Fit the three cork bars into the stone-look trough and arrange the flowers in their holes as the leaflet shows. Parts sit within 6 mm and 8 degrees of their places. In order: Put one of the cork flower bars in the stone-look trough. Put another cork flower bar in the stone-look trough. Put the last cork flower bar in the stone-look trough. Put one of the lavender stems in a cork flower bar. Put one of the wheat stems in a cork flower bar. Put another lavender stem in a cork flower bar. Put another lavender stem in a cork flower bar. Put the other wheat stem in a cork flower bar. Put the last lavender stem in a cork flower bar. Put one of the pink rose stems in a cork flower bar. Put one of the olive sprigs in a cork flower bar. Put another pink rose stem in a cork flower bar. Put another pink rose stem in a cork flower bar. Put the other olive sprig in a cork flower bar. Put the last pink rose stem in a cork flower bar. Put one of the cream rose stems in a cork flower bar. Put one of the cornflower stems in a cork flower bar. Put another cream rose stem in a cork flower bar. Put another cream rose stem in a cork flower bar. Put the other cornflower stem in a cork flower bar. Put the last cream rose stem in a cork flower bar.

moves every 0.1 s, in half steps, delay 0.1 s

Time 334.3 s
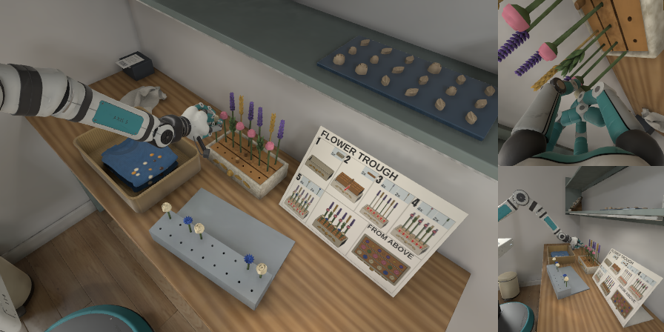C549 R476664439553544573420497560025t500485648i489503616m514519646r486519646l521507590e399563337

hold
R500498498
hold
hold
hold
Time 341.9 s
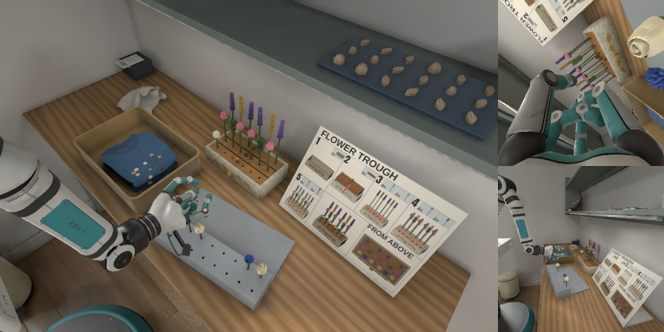C549 R473663362563522575423500564038t500476646i489503616m517523647r483523647l521507590e408551305

R522522400503516507500
R523532406501518506500
R525544411497520506500
R530552417493522507500
R533558426489524508500
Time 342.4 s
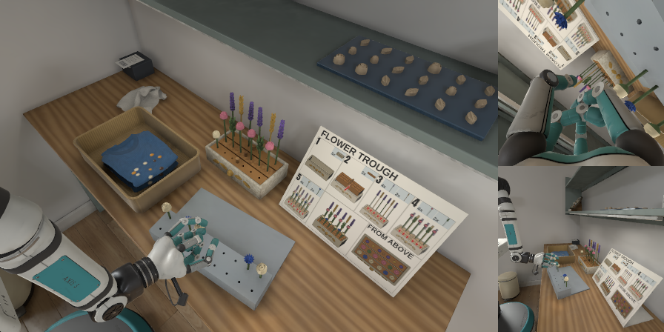C549 R480671335573524565435495575038t500476646i489503616m517523647r483523647l521507590e416556292

R537562441487522508500
R540558457487520506500
R539542479491514505500
R534524501495508503500
R531512512
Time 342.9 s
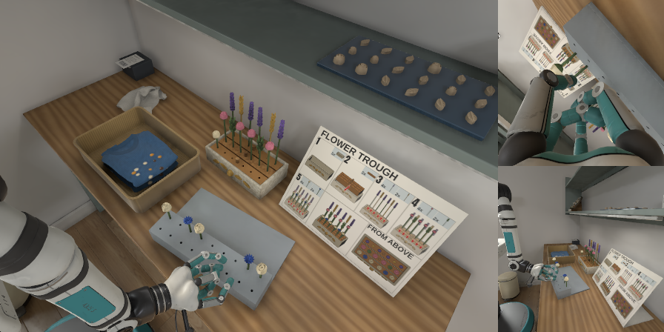C549 R492687320581535547450499587038t500476646i489503616m517523647r483523647l521507590e426565290

R526504516498500500500
R515500508
hold
hold
hold
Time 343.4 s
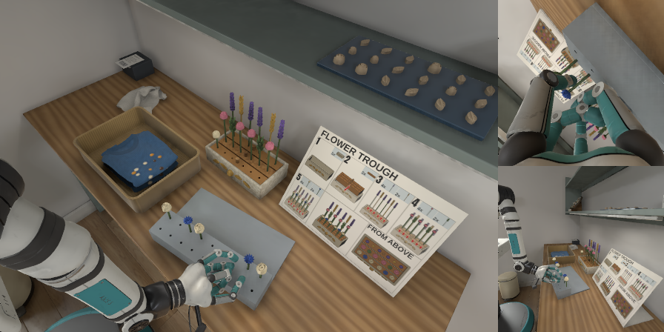C549 R497689323581536546451500587038t500476646i489503616m517523647r483523647l521507590e427567292

hold
R498498500
hold
R496498501
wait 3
R507496505
R517496510
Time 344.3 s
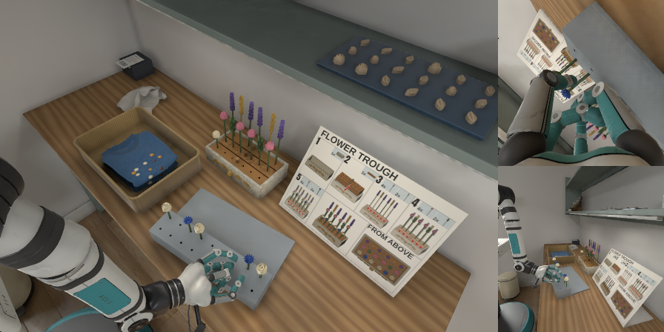C549 R496689323581536546451500587038t500476646i489503616m517523647r483523647l521507590e426567292

R518496513
R518496513
R519496511
R515498508
R511498508
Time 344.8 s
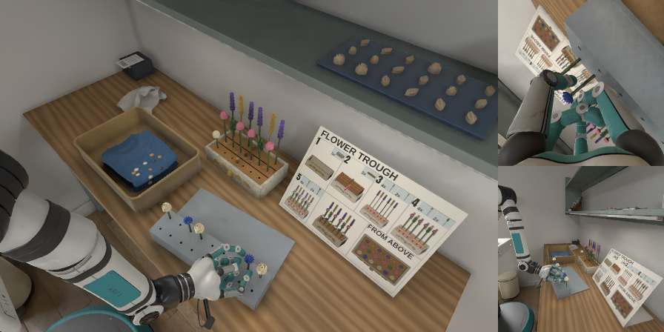C549 R502688327581536546450500587038t500476646i489503616m517523647r483523647l521507590e427567294

R507498505
hold
R500498500
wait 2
Rm498498500r501498500
hold
Rr501498500
Rm499498500r502498500
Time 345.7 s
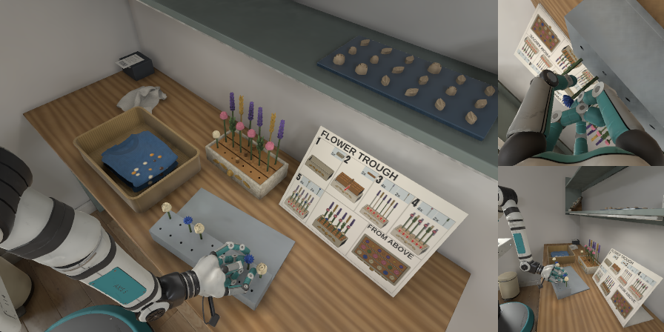C549 R504688328581536546451500587036t500476646i489503616m515521647r484522647l521507590e427568295

Rm499498500r502498500
Rm499498500r502498500
Rm498498500r501498500
Rm498498500r501498500
Rm498498500r501498500
Rm499498500r502498500
Rm499498500r502498500
Rm499498500r502498500
Rt500502501m498498500r501498500
Rt500504500m498498500r501498500
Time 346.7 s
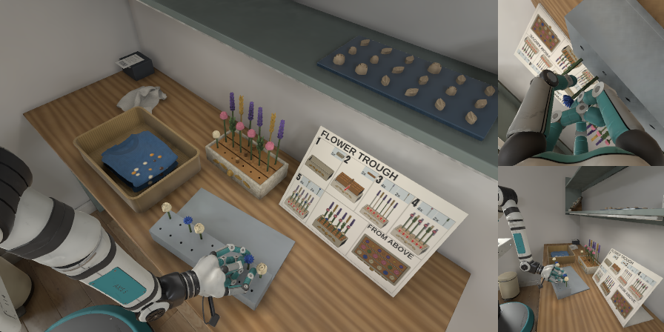C549 R504688328581536546451500587026t500476647i489503616m511516647r489516647l521507590e427568295

Rt500504500m498498500r501498500
Rt500505500m499498500r501498500
Rt500504500m499498500r502498500
Rt500504500m499498500r502498500
Rt500504500m499498500r502498500
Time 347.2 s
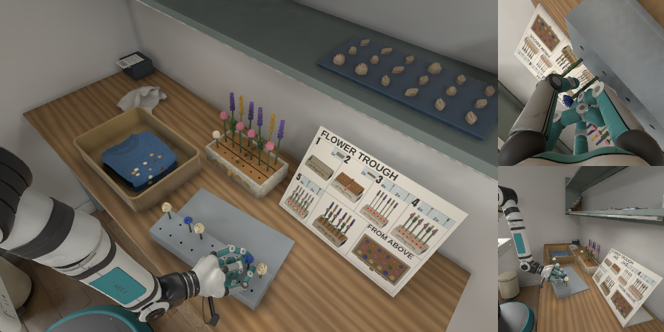C549 R504688328581536546451500587017t500483647i489503616m509513647r490514647l521507590e427568295

Rt500506498m498498500r501498500
Rt500508496m498498500r501498500
Rt500509496m498498500r501498500
Rt500509495m498497499r501498500
Rt500509495m498496499r502498500
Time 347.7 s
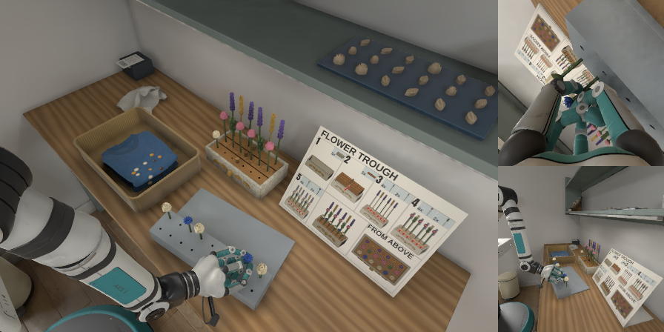C549 R504688328581536546451500587007t500493644i489503616m507511648r492511647l521507590e427568295

Rt500509495m498495498r502497499
Rt500508496r502497499
Rr502496498
hold
hold
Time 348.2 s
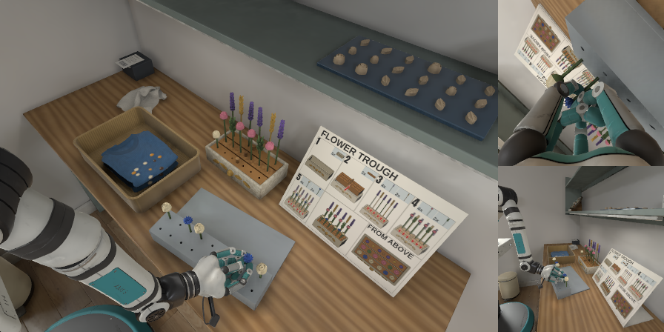C549 R504688328581536546451500587006t500494644i489503616m507511648r492511648l521507590e427568295

hold
R498496498
R499490496
R498476498
R498462498
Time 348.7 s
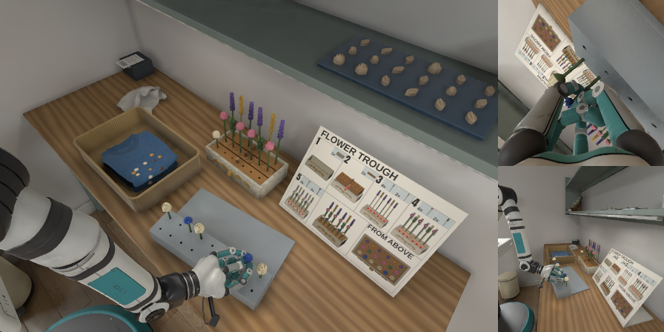C549 R504687327581536546450500587006t500495644i489503616m507512648r492511648l521507590e427567295

R498454498
R500450500
R500450502
R497450508500498500500
R494450529500490500500
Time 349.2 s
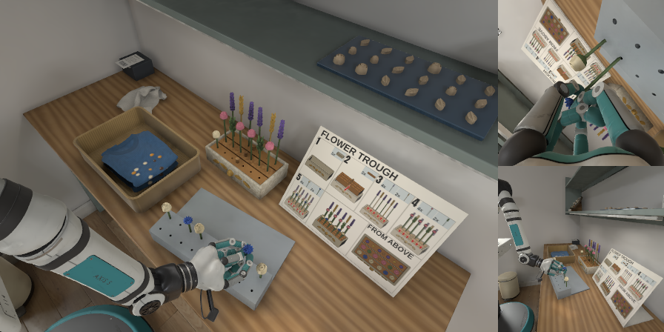C549 R504673328581536547450500587006t500495643i489503616m507512648r492511648l521507590e416556294

R492450555502482500500
R489454579502474502500
R487460593502470502500
R486466597502468500500
R486472599500466498500
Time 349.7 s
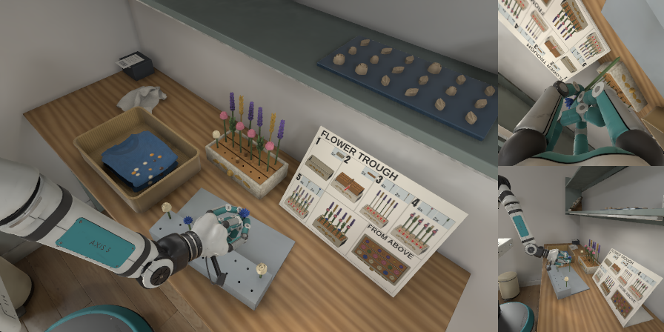C549 R501662351567536565431498572006t500495643i489503616m507512648r492511648l521507590e410551298

R484478601500466500500
R482482600500466500500
R480484600502466500500
R479486602502466500500
R479488602500466500500
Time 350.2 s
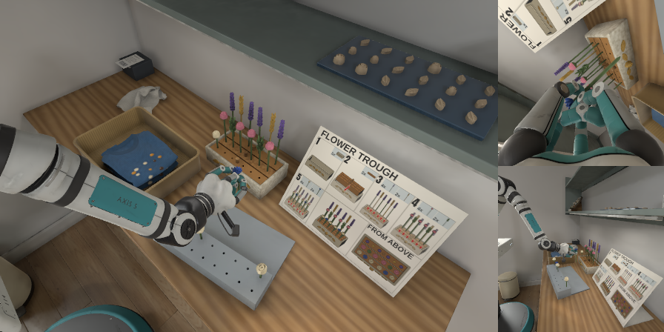C549 R496657380543536583411498547006t500495643i489503616m507512648r492511648l521507590e411554306

R479490602500466500500
R480494600500464500500
R478498600500464498500
R477502602500466498500
R475506602500464500500
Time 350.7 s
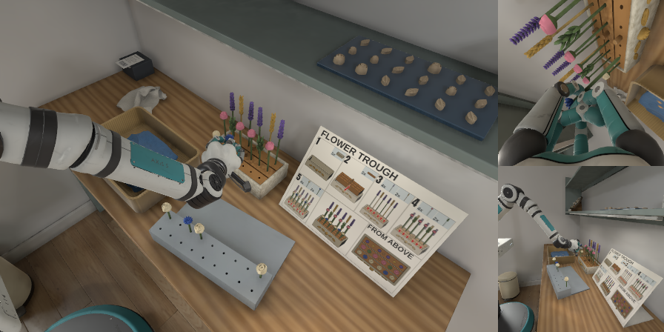C549 R490657407516536592402499518006t500495643i489503616m507512648r492511648l521507590e415561314

R478514598500464500500
R479522592502468500500
R484528572502476500500
R489534547502484500500
R495534520
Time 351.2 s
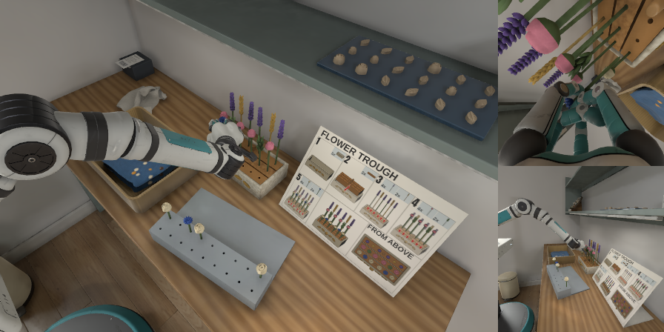C549 R484664432488536593401499488006t500495643i489503616m507512648r492511648l521507590e423581329

R497532504
R500530498502500500500
R500528498
R500514498
hold
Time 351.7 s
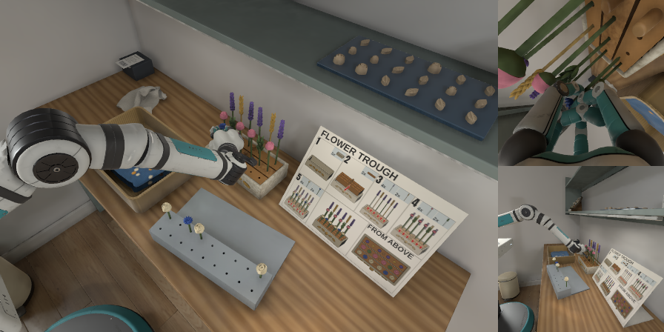C549 R484672433487535593401499487006t500495643i489503616m507512648r492511648l521507590e425586330

R499498496
hold
R500498498
hold
hold
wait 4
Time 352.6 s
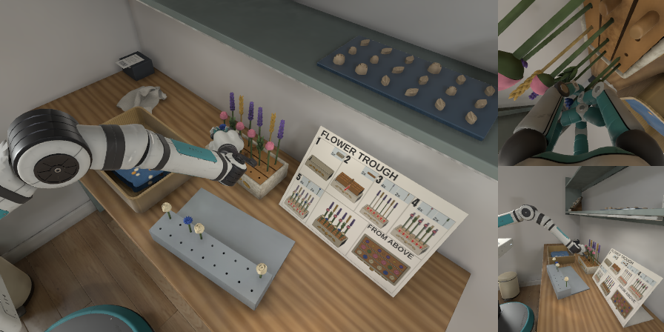C549 R484672433488535593401499487006t500495643i489503616m507512648r492511648l521507590e425587330

R501496496
hold
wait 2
R494500497
R492502497
R494502497
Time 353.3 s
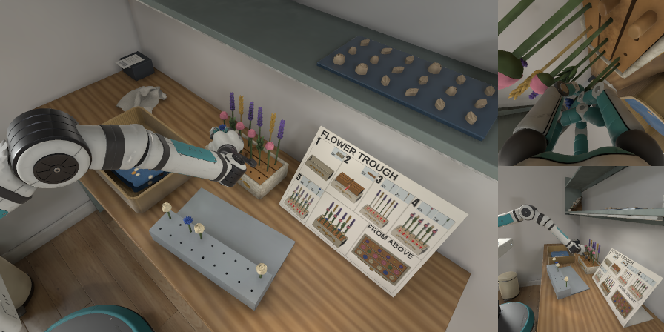C549 R483672433488535593401499487006t500495643i489503616m507512648r492511648l521507590e425586330

R495504495
R497506495
R498504498
R500504498
R498504498
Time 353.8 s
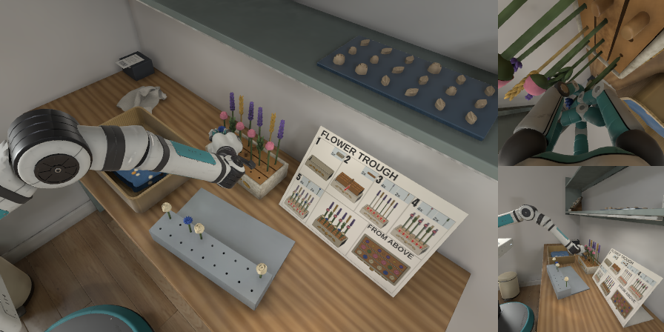C549 R483674433488535593401499487006t500495643i489503616m507512648r492511648l521507590e425587330

R498506498
R498504498
hold
hold
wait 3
R502502500500500502500
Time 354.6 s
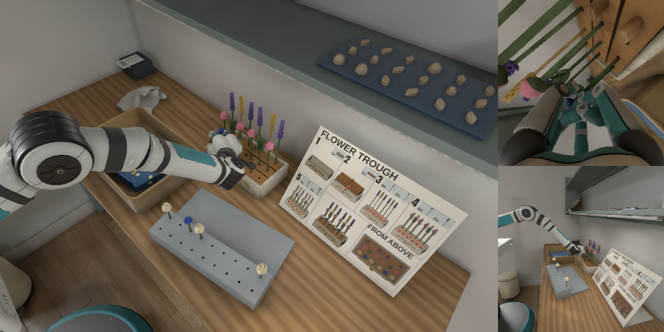C549 R483675432488535593401499487006t500495643i489503616m507512648r492511648l521507590e425588331

R504508501497500506500
R504512501497500508500
R504514501499500506500
R504518499499500504500
R502522498
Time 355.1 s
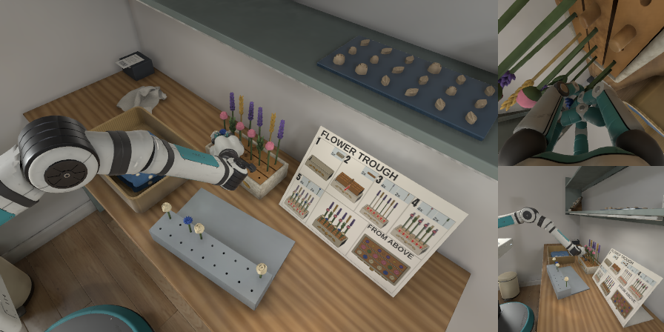C549 R484679433486536592401494487006t500495643i489503616m507512648r492512648l521507590e427593331

R500520498
R498520498
R498516498
R498510498
R498506498
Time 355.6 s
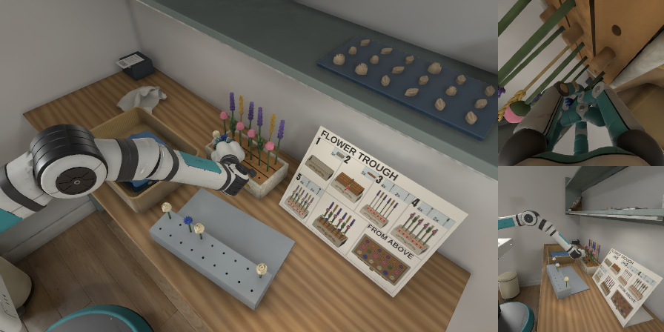C549 R484684433485536592401493487006t500495643i489503616m507512648r492511648l521507590e428596332

hold
R500500500
hold
R498498498
hold
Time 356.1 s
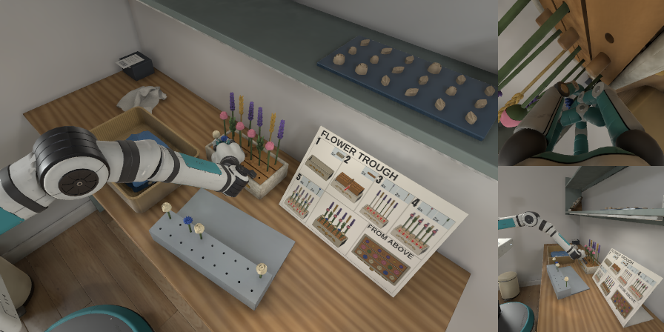C549 R484686433486536592401493487006t500495643i489503616m507512648r492511648l521507590e428597332

Rt500496501m502502500r498502500
hold
Rt500496501m503501500
Rt500496501m503501500r498502500
Rt500496501m502502500r498502500
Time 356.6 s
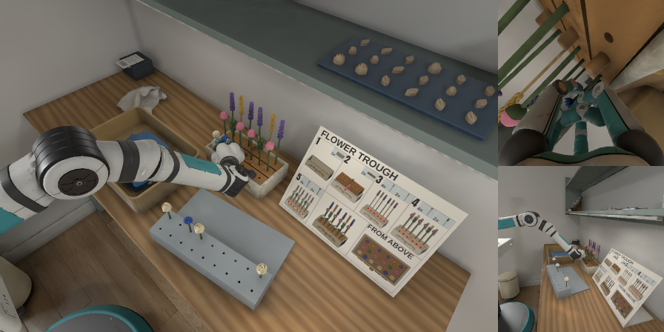C549 R484686433486536592401493487012t500491644i489503616m509514648r491513648l521507590e428597332

Rt500496501m502502500r498502500
Rt500495501m502502500r498502500
Rt500495501m502502500r499502500
Rt500495501m502502500r499502500
Rt500495501m501502500r499502500
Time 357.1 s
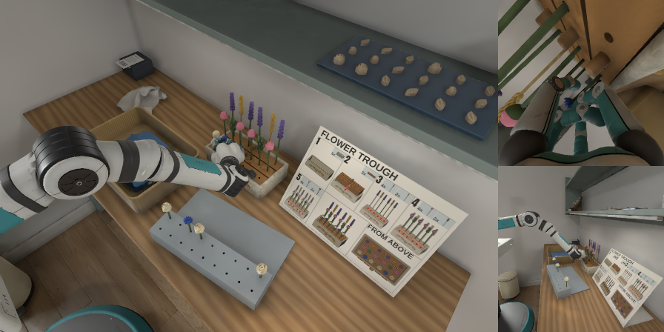C549 R484686433486536592401493487022t500484646i489503616m512516648r488516648l521507590e428597332

Rt500495501m501502500r498502500
Rt500495501m501502500r498502500
Rt500495501m502502500r498502500
R501498496t500495500m502502500r499502500
R501496480t500498500m502502500r499502500
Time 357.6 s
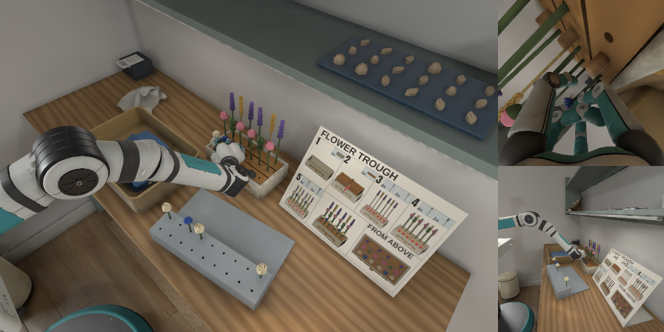C549 R484686433486536592401493487032t500476647i489503616m514519648r486519648l521507590e428597332

R503496462t500501499m501502500r499502500
R505494452t500503498m501502500r499502500
R508494447500502502500m501502500r498502500
R513488435500512502500m501502500r498502500
R520484420502522500500t500499501m502502500r498502500
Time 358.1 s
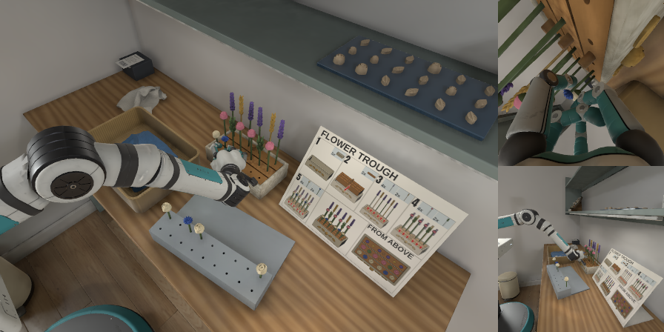C549 R486685422487536592401492489035t500477645i489503616m516522648r484521648l521507590e429590326

R523478410502528500500m502502499
R525476407502534502500r500501499
R523476406502536500500m500500499
R522478406502536500500
R519480408502536500500
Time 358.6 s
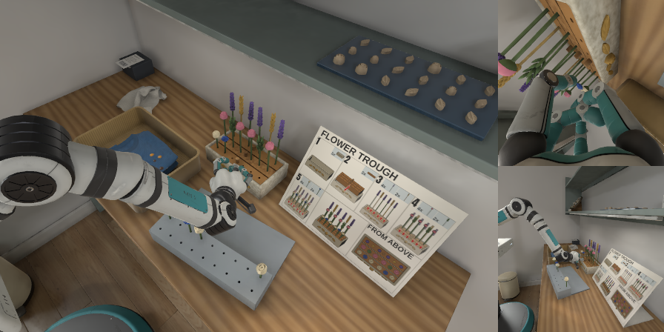C549 R493679397516534593402492520039t500476646i489503616m517523647r483523647l521507590e427574313

R519482408502536500500
R516484405502536500500
R514486405500538500500
R510488404500538500500
R506492404500536500500
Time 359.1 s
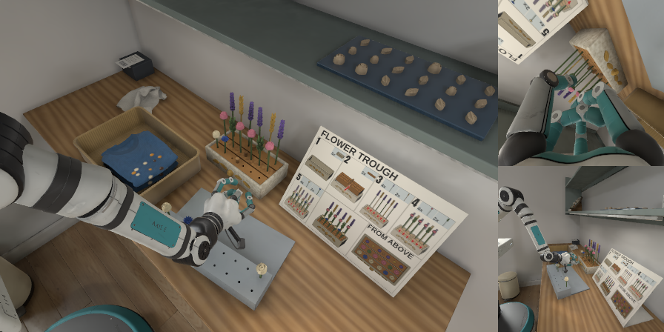C549 R499675373544533583414491550039t500476646i489503616m517523647r483523647l521507590e423565305

R502496401500536500500
R498500401498536500500
R494504398496538497500
R490510398496538497500
R486516399494536497500
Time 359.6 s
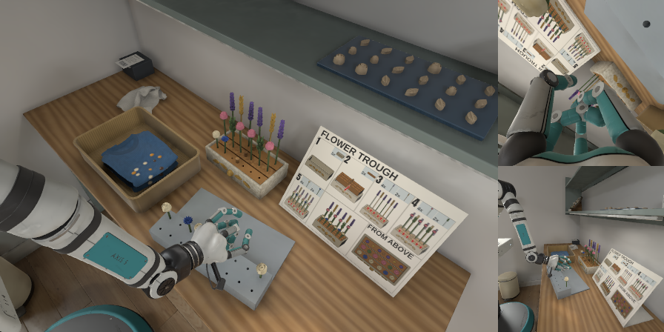C549 R499675341573534560439493579038t500476646i489503616m517523647r483523647l521507590e419558296

R486520401492536499500
R490522416492532499500
R497522433492528497500
R510518461494518497500
R520512485498510500500
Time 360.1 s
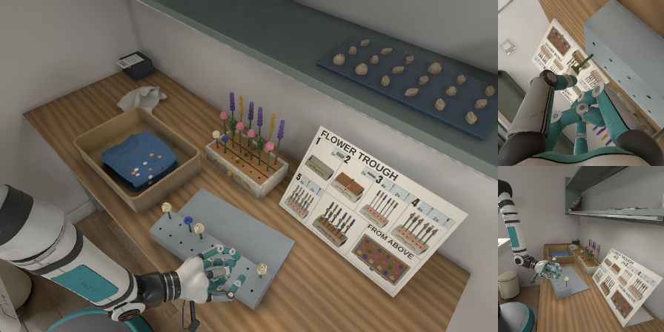C549 R497681319587536535463499593038t500476646i489503616m517523647r483523647l521507590e420559293

R526508500
R525504510
R517500508
hold
hold
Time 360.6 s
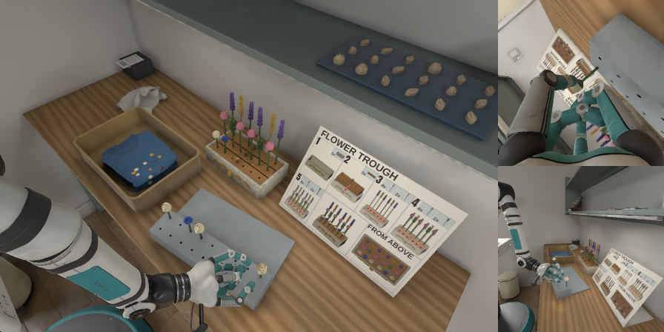C549 R504683318588536531467500594038t500476646i489503616m517523647r483523647l521507590e422562295

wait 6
R498500500
hold
R498498500
hold
R504498501
